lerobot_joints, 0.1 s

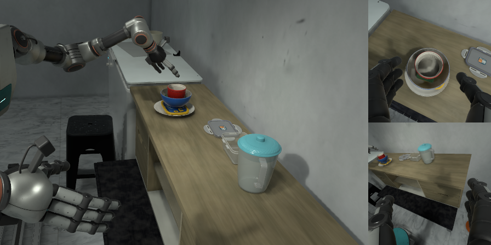R joints 15 56 21 100 -76 82 -121, 525 -415 328, 57 70 -43, 72 -68 -15, 126, tips 0 -75 145, 23 74 147, 0 74 147, -23 74 147. L joints 26 64 5 92 -141 87 -57, 591 664 213, 51 42 -75, 63 -77 0, 97, tips 0 58 145, 23 -57 147, 0 -57 147, -23 -57 147. Torso joints 699. Base. Camera 698 -920 717, -1 90 -43, 100 5 7
{"right_j1.pos": 15.0, "right_j2.pos": 56.2, "right_j3.pos": 21.0, "right_j4.pos": 99.6, "right_j5.pos": -75.5, "right_j6.pos": 81.7, "right_j7.pos": -121.3, "right_grip.pos": 100, "right_thumb_x.pos": 0.0, "right_thumb_y.pos": -75.3, "right_thumb_z.pos": 145.1, "right_index_x.pos": 23.0, "right_index_y.pos": 73.6, "right_index_z.pos": 146.7, "right_middle_x.pos": 0.0, "right_middle_y.pos": 73.6, "right_middle_z.pos": 146.7, "right_ring_x.pos": -23.0, "right_ring_y.pos": 73.6, "right_ring_z.pos": 146.7, "left_j1.pos": 25.5, "left_j2.pos": 64.0, "left_j3.pos": 4.7, "left_j4.pos": 92.3, "left_j5.pos": -140.9, "left_j6.pos": 87.0, "left_j7.pos": -57.0, "left_grip.pos": 77, "left_thumb_x.pos": 0.0, "left_thumb_y.pos": 58.3, "left_thumb_z.pos": 145.3, "left_index_x.pos": 23.0, "left_index_y.pos": -56.7, "left_index_z.pos": 146.9, "left_middle_x.pos": 0.0, "left_middle_y.pos": -56.6, "left_middle_z.pos": 146.7, "left_ring_x.pos": -23.0, "left_ring_y.pos": -56.7, "left_ring_z.pos": 146.7, "t1.pos": 698.7, "forward.pos": 0.0, "left.pos": 0.0, "turn_left.pos": 0.0}

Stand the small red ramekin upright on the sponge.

{"right_j1.pos": 15.3, "right_j2.pos": 56.3, "right_j3.pos": 20.7, "right_j4.pos": 99.5, "right_j5.pos": -75.5, "right_j6.pos": 81.7, "right_j7.pos": -121.2, "right_grip.pos": 100, "right_thumb_x.pos": 0.0, "right_thumb_y.pos": -75.3, "right_thumb_z.pos": 145.1, "right_index_x.pos": 23.0, "right_index_y.pos": 73.6, "right_index_z.pos": 146.8, "right_middle_x.pos": 0.0, "right_middle_y.pos": 73.6, "right_middle_z.pos": 146.8, "right_ring_x.pos": -23.0, "right_ring_y.pos": 73.6, "right_ring_z.pos": 146.8, "left_j1.pos": 20.1, "left_j2.pos": 67.1, "left_j3.pos": 9.8, "left_j4.pos": 100.7, "left_j5.pos": -137.3, "left_j6.pos": 91.9, "left_j7.pos": -52.5, "left_grip.pos": 78, "left_thumb_x.pos": 0.0, "left_thumb_y.pos": 58.7, "left_thumb_z.pos": 145.3, "left_index_x.pos": 23.0, "left_index_y.pos": -57.0, "left_index_z.pos": 146.8, "left_middle_x.pos": 0.0, "left_middle_y.pos": -56.7, "left_middle_z.pos": 146.6, "left_ring_x.pos": -23.0, "left_ring_y.pos": -57.1, "left_ring_z.pos": 146.7, "t1.pos": 697.5, "forward.pos": -0.1, "left.pos": 0.2, "turn_left.pos": 0.0}
